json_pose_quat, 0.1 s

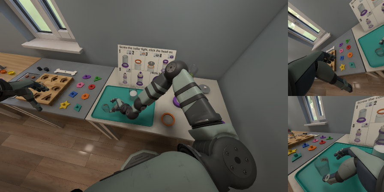R 496 70 55, 26 78 -57, 95 -32 -1, 63, tips 12 1 104, 20 77 105, 5 77 106, -8 34 55. L 463 280 299, 0 -1 -100, -100 0 0, 81, tips 13 10 103, 18 -89 104, 3 -89 105, -11 -90 102. Base. Head -20 54. Camera 123 -23 613, 55 -20 -81, -34 -94 0
{"right": {"position": [0.496, 0.070, 0.055], "rotation": [0.274, -0.719, -0.516, -0.377], "gripper": 0.063, "thumb": [0.012, 0.001, 0.104], "index": [0.020, 0.077, 0.105], "middle": [0.005, 0.077, 0.106], "ring": [-0.008, 0.034, 0.055]}, "left": {"position": [0.463, 0.280, 0.299], "rotation": [0.002, 0.707, -0.707, 0.003], "gripper": 0.081, "thumb": [0.013, 0.010, 0.103], "index": [0.018, -0.089, 0.104], "middle": [0.003, -0.089, 0.105], "ring": [-0.011, -0.090, 0.102]}, "base": [0.000, 0.000, 0.000], "head": [-0.350, 0.943]}

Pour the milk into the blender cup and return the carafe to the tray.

{"right": {"position": [0.489, 0.046, 0.069], "rotation": [0.271, -0.724, -0.509, -0.378], "gripper": 0.066, "thumb": [0.012, -0.002, 0.104], "index": [0.020, 0.080, 0.105], "middle": [0.005, 0.080, 0.106], "ring": [-0.008, 0.034, 0.054]}, "left": {"position": [0.462, 0.280, 0.299], "rotation": [0.001, 0.707, -0.707, 0.003]}}
